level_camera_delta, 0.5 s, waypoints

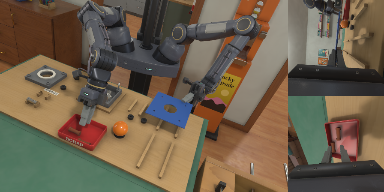R -105 553 554, -17 89 -42, 33 45 83, 23. L 275 538 734, -66 0 -75, 0 100 0, 4. Base. Camera 634, 11 59 80, 98 -18 0

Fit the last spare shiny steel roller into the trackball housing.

R338503585534500487503 L499499500500500500496 B500500500
